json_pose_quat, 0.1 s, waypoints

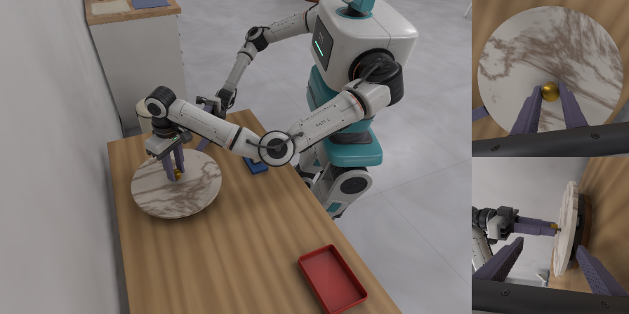R 537 111 87, 34 94 -1, 0 -1 -100, 96. L 594 269 83, 0 0 -100, 57 82 0, 31. Base. Camera 423 869 746, -1 -71 -71, -100 2 0
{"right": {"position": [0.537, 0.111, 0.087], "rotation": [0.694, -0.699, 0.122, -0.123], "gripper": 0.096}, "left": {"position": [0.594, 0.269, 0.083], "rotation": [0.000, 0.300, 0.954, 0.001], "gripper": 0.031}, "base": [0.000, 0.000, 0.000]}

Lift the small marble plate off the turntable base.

{"right": {"position": [0.539, 0.115, 0.087]}, "left": {"position": [0.594, 0.269, 0.088], "rotation": [0.001, 0.301, 0.954, 0.001], "gripper": 0.001}}
